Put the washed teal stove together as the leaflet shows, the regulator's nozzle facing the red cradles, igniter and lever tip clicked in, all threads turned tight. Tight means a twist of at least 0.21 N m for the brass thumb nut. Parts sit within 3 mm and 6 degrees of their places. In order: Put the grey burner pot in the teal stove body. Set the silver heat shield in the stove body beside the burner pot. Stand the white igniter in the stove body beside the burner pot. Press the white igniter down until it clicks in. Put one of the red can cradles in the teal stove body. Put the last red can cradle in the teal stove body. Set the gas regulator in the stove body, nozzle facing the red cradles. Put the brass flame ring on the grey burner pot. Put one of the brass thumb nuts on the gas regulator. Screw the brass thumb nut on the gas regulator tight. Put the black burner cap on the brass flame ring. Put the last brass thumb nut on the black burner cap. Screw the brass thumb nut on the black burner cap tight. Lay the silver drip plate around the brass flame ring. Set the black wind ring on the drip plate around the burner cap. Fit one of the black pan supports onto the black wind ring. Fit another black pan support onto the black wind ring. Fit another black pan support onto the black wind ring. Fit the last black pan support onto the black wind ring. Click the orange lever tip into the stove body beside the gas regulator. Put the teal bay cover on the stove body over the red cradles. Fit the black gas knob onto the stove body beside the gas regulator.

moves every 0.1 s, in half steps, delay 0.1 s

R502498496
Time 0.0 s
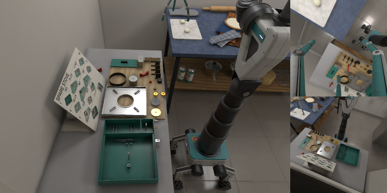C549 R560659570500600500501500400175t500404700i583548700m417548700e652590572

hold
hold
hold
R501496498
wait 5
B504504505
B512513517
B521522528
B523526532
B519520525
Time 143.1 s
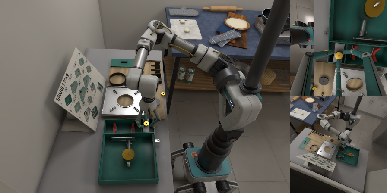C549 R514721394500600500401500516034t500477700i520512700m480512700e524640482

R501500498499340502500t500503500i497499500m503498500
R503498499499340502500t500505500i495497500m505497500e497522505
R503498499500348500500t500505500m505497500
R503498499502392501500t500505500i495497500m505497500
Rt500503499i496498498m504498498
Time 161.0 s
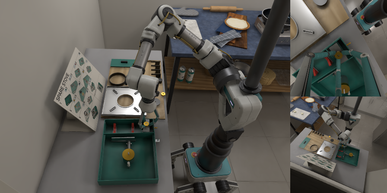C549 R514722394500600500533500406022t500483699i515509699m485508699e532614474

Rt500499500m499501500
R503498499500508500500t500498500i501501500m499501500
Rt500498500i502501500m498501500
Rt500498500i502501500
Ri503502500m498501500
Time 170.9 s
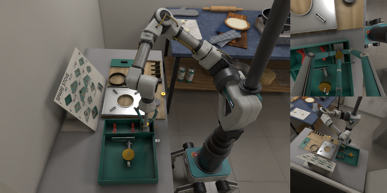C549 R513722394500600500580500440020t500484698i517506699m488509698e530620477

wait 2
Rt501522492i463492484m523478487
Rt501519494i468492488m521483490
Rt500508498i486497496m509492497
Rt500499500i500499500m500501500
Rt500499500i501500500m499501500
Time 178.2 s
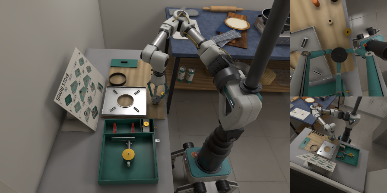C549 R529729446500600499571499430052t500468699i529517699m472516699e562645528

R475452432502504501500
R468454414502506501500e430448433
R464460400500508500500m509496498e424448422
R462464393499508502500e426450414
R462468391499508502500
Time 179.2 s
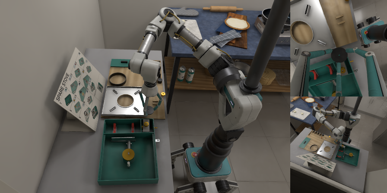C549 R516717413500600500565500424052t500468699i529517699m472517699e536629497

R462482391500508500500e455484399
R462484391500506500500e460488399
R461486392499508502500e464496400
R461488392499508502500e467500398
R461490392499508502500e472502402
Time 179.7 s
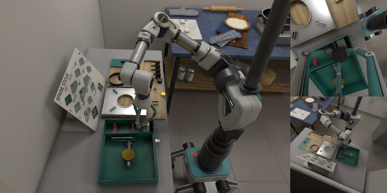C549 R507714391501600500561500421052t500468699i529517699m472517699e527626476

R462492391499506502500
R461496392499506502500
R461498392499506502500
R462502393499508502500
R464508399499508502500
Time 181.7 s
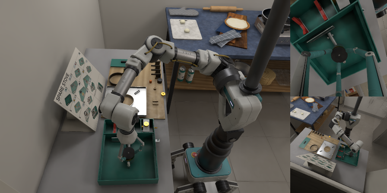C549 R492721353500600499554499416052t500468699i529517699m472517699e519634438

R503520499t500504499i492496498m507497499
R503522499t500502500i497499500m502499500
Rt500499500i501500500m499500500
Rt500499500i501500500m499500500
Rt500498500i502501500m499501500
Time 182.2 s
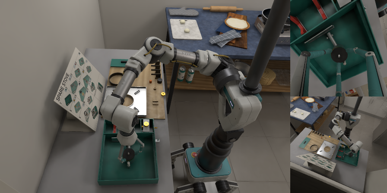C549 R492724353500600499554499416055t500467699i530518700m471517700e518635438

Rt500498500i502501500m498501500
Rt500496500i503502500m497502500
Rt500496500i502501500
Rm498501500
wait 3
R505470504
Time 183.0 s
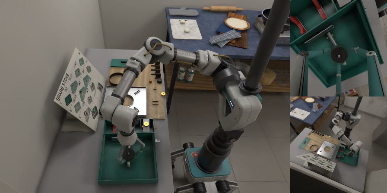C549 R492724353500600499554499416063t500462699i533519700m467519700e518635438

R510442516t500503500i498498500m502498500
R527424551502498501500t500508500i493496500m507495500
R543428590502496501500t500501500i498499500m502499500
R559446626502492501500t500506499i492496498m508496498e524450631
R566464645500492500500t500503500i498499500m503499500
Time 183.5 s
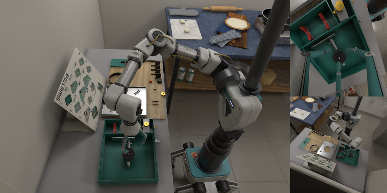C549 R497713365499600500555500417051t500467699i528516699m473516699e521627451

R573480653501490498500t500504500i496498500m504498500
R575494654501490498500t500499501i501500501m499500501
R571502652501490498500t500504499i494496499m505496499
R572508650501492498500t500502500i499499500m502499500
R572512650503492499500t500502500i498499500m503498500
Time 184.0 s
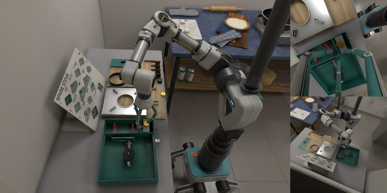C549 R511711396499600499561500421039t500473699i522513699m478512699e530625483

R572516650503492499500t500506499i493496498m507496498e575528645
R572520650503490499500t500501500i498499500m501499500e586536644
R571522647503490499500i502501501m497502501e597546644
R572526646504492497500e606556640
R570528645504492497500e618568634
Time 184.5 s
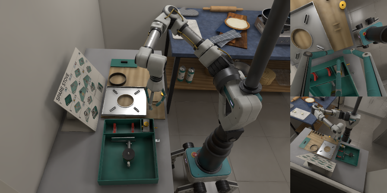C549 R524715423499600499565500424037t500474699i521512699m479512699e543630507

R570534645503492499500e634582628
R569538642501492498500
R565544633501492498500
R558548619503492499500
R545550591
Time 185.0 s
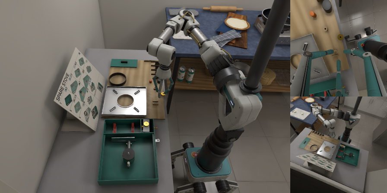C549 R537722452499600499569499428039t500474699i522513699m478513700e570646532

R534548563503496499500
R519532534
hold
hold
R503500499
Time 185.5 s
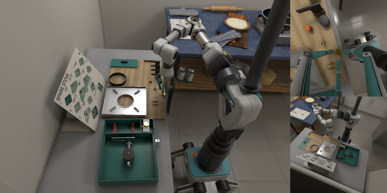C549 R542730463500600499571500430039t500474699i522513699m478513700e587659540

hold
hold
R501514498502500501500
R500528500
R500538500
R501536498
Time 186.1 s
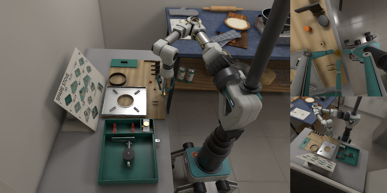C549 R542732464500600500571500430039t500474699i522513699m478513700e586660540

R501524498
hold
hold
Rt500502500i498499500m503498500
Rt500504500i496498500m504497500
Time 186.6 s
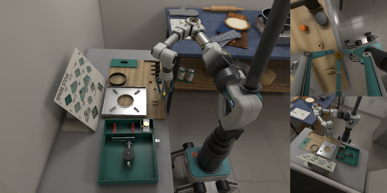C549 R542737464500600500571500430039t500474699i522513699m478513700e586660540

Rt500504500i496498500m504497500
Rt500504500i496498500m505498500
Rt500504500i496498500m505498500
Rt500504500i496498500m505497500
Rt500504500i496497500m505497500
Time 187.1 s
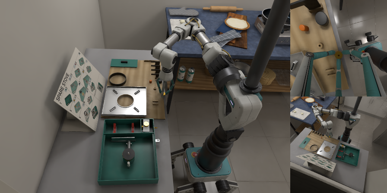C549 R542737464500600500571500430025t500480699i517510700m484509700e586660540

Rt500502500i497498499m504498499
Rt500506498i491495497m509495496
Rt500510496i486492494m514492494
Rt500511496i486492494m514492494
R504492497t500510497
R502486496i487492495
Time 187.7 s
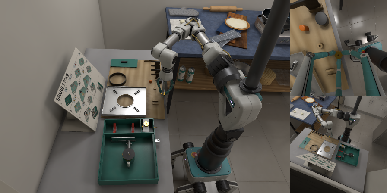C549 R542737464500600500571500430021t500482699i515509699m487508699e586660540

R501476498
R501468498m513491495
R501462498
R504462497
R504470497
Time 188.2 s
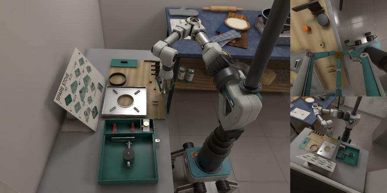C549 R542733464500600500571500430021t500482699i515509699m486508699e586660540

hold
hold
hold
R501498498
hold
R497488488500488500500
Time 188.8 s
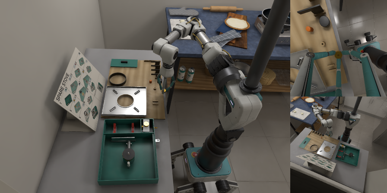C549 R542729464500600500571500430021t500482699i515509699m486508699e586659540

R490470471500470500500
R477454442500440500500e435444473
R463448416500410500500e401420452
R455450394500388500500e381410434
R450458383500376500500e377416423
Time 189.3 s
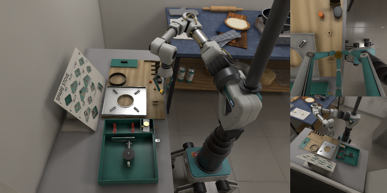C549 R538723455500600500591500458021t500482699i515509699m486508699e577652536

R450464378500372500500
R451468381500370500500
R452472382500372500500i488491495
R452474382498372499500e408468409
R452476382498372499500e414478407
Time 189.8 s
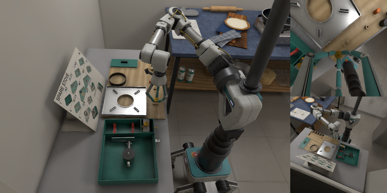C549 R527717431500600501590499543021t500482699i515508699m487508699e551637518

R451478381498372499500e419484401
R451480381497372501500e425494402
R450482383497374501500e431500403
R452482384497374501500e437506401
R452484384499372502500e439510395
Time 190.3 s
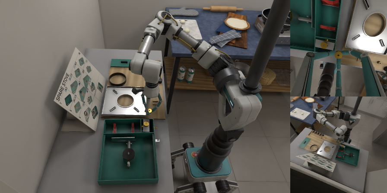C549 R516713406500600501515499599021t500482699i515508699m487508699e531632492

R452486384499372502500e446514396
R452490384500372500500e449522393
R452490384498372499500e456520392
R452490382498370499500
R451494381497370501500m512491495
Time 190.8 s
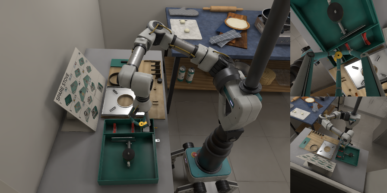C549 R507711385501600501439500580021t500482699i515508699m487508699e522635474

R450498383499372502500
R451504385499374502500
R453508386499376502500
R460516399499388502500
R468526418499410502500
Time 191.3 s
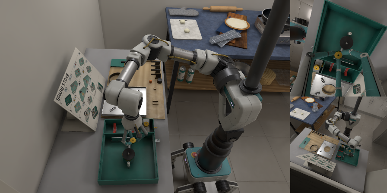C549 R495712360500600501400500496021t500482699i515508699m486508699e516641446

R479526446499440502500
R490518471499466502500
hold
hold
hold
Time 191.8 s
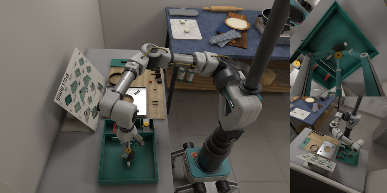C549 R492715353500600500405500469021t500482699i515508699m486508699e516645439

hold
R503510499
R503522499499502502500e498508504
R503522499
hold
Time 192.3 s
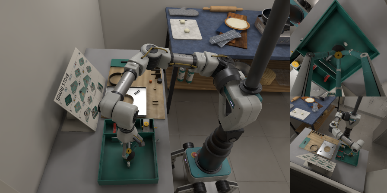C549 R492718353500600500405500470021t500482699i515508699m486508699e516645439

hold
hold
R501504498
R501508498501508498500
R503508499499548497500
R503504499498594499500
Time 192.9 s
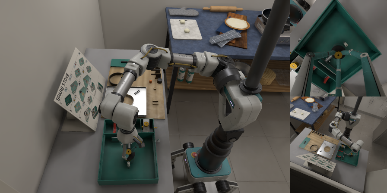C549 R492719353499600500404499471021t500482699i515508699m486508699e516646439

R504498500500630500500
R504498500500646500500
R505498498500650500500i488493496m511490495e504482497
R505498498500652500500
R504498497500654500500
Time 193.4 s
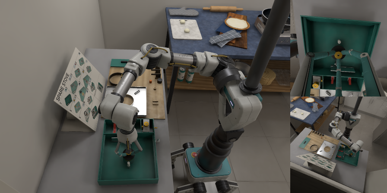C549 R492720353500600500412500548021t500482699i515508699m487508699e516645439

R504500497500654500500
R504498497500654500500
R504498497500654500500
R504498497500654500500e506478496
R504498497500654500500
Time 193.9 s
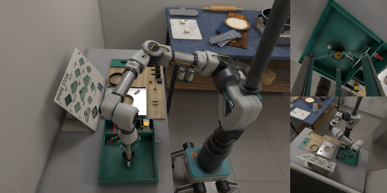C549 R493720353500600500500500600021t500482699i515508699m486508699e517641439

R504498497500654500500
R502500496500654500500
R502498496500654500500
R502498496500654500500
R502498496500654500500
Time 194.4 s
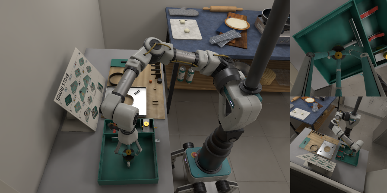C549 R493720353500600500592500539021t500482699i515508699m486508699e518635438

R500498496500654500500e509476486
R500498496500654500500
R499498497500654500500
R501500498500654500500
R500498500500654500500
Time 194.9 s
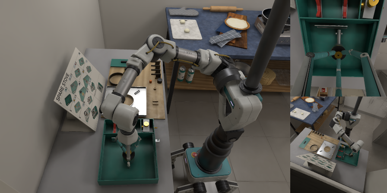C549 R493720352500600500579500438021t500482699i515508699m486508699e521630436

R501498498500654500500
R500498500500646500500t500508498i491494497m508492497e511476490
R500498500500606500500t500503499i497498499m503497499
R503498499500560500500t500499500i501500500m499500500
Rt500499500i501501500m499500500
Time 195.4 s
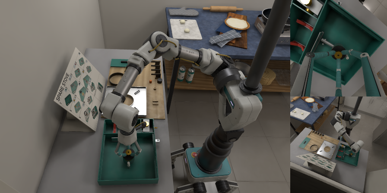C549 R492720352500600500496500400023t500481699i516508699m486509700e523625434

Rt500498500i501501500m499500500
Rt500498500i502501500m498501500
Rt500497500i503501500m497501500
R501498498t500499500i502501500
Ri502501500m497501500
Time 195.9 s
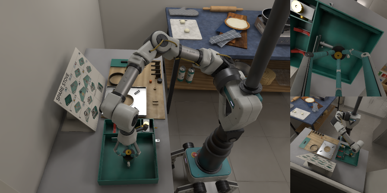C549 R493720352500600500490500400029t500478699i518510699m483510700e523625434

Ri501501500m498501500
R503498499500492500500t500499500
R503498499500452500500i500501500
R503498499500404500500
R504498497500366500500
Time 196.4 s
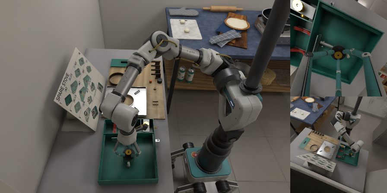C549 R492720352500600500497500400033t500477699i520511700m480511700e523625434

R505498498500348500500e487530509
R505498498500342500500
R504498500500340500500
R504498500500340500500
R502498501500340500500
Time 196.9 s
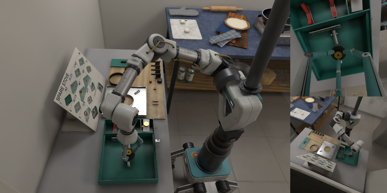C549 R493720352500600500582500443033t500476699i520512700m480511700e520631436

R503498499499340502500
R502498501501340503500
R503498499501340503500e492524503
R502498501502340501500
R503498499500340500500
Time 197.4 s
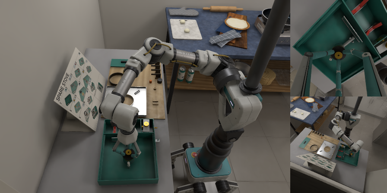C549 R493720353500600500588500548033t500476699i520512700m480511700e518637438

R500498500500340500500
R501498498500340500500
R501498498500340500500e496520500
R503498499500342500500
R501498498499342502500
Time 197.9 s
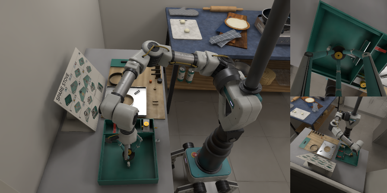C549 R493720353500600500496500600033t500476699i520512700m480511700e517641439

R503500499499340502500
R501500498500340500500
R501498498502340501500
R504498497502340501500
R504498497502340501500
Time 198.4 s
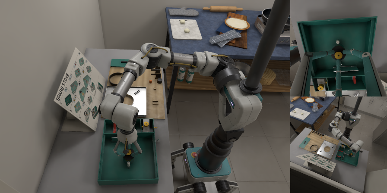C549 R493720353500600500405500531033t500476699i520512700m480511700e516646439

R504498497500340500500t500502500i498499500m503498500e497514501
R501498498500340500500t500504500i496497500m505497500
R501500498500348500500t500504500i496497500m505497500
R503500499500392500500t500504500i496498500m505498500
Rt500504500i496498500m501500499
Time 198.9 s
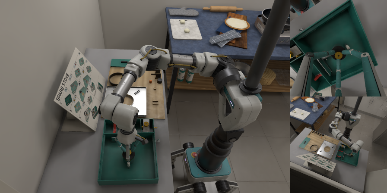C549 R492720353500600500428500430025t500481699i517509700m484509700e515648439

Rt500501500i499499499m503499499
R503498499t500504499i495494498m509495497
Rt500507498i491492496m513493496
hold
hold
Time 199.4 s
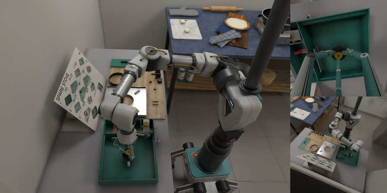C549 R493720353500600500440500420022t500482699i515510699m485508700e515649439

R503498499500548500500t500507498
R503498499500598500500i490492497
R503498499500638500500t500507497i490492496e503486499
R504498497500654500500i488493496m511491496
R504496497500658500500t500508497i487493495m511490495
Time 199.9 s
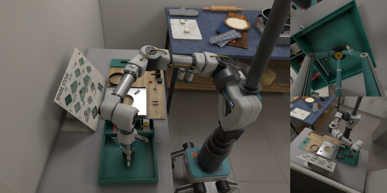C549 R492720353500600500414500449022t500482699i516508699m486510700e515648439

R504498497500658500500t500509497i486493495m512489495
R504496497500658500500t500510497i486493495
R504496497500660500500
R504496497500660500500
R504498497500660500500e505480498
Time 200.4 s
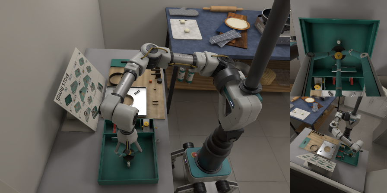C549 R493720353500600500415500553021t500482698i515509699m486509700e516645439

R504498497500660500500
R504496497500660500500
R502498496500660500500m512488494
R502496496500658500500
R502496496500658500500
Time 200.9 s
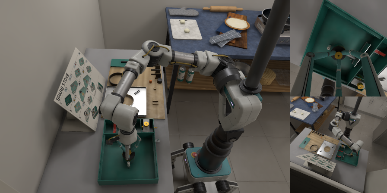C549 R493721353500600500510500600021t500482698i515509699m486509700e517640438

R502496496499660502500
R501498498499660502500e506478496
R501496498500660500500
R501496498500660500500
R501496498500660500500
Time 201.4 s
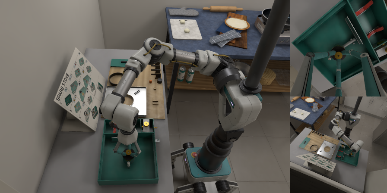C549 R493721353500600500593500536021t500482698i515509699m486508699e518636438

R501496498500660500500
R501498498500660500500e512470493
R501496498500660500500
R500496500500660500500
R502496501500660500500
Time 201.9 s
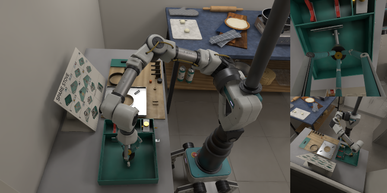C549 R493721352500600500566500425021t500482699i515509699m486508699e521629436

R502498501500652500500t500507498i490494496m509491496
R502496501500610500500t500502499i497498499m503497499
R503496499500562500500t500499500i501500500m499500500
Rt500499500i501501500m499500500
Rt500498500i501501500m499500500
